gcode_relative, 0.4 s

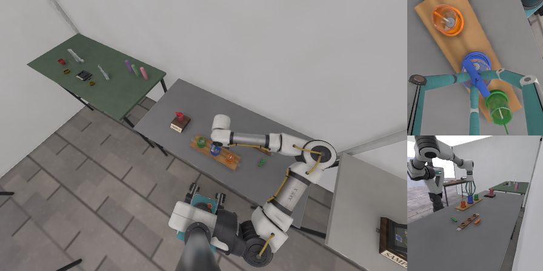R 457 42 100, 0 0 -100, -33 94 0, 19, tips 0 -16 198, 16 8 199, -13 6 198. Base. Camera 136 15 944, 40 14 -91, 33 -95 0

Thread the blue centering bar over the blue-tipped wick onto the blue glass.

G91 G1 X-0.3 Y-0.5 Z-1.1 A0.0 B0.0 C0.0 S25.5
M100 (thumb) 0.0 -5.3 0.0
M100 (index) 5.8 2.8 0.5
M100 (middle) -4.2 2.2 0.2
